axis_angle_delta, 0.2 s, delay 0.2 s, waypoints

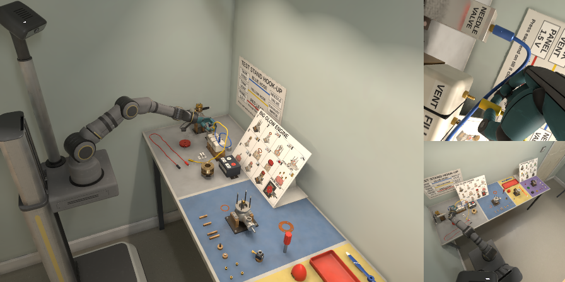R 733 84 132, 47 -76 -45, 86 50 4, 2, tips 15 28 90, 15 46 92, 6 38 52. Base. Camera 68 -1290 1108, 35 75 -57, 91 -41 2

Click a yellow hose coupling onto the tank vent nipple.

position: 0.1 0.0 -0.4; gripper: 0.0; thumb: 0.1 1.3 -0.6; index: 0.2 -1.1 -0.7; middle: 0.0 -0.1 0.0
base: -0.1 0.1 0.0
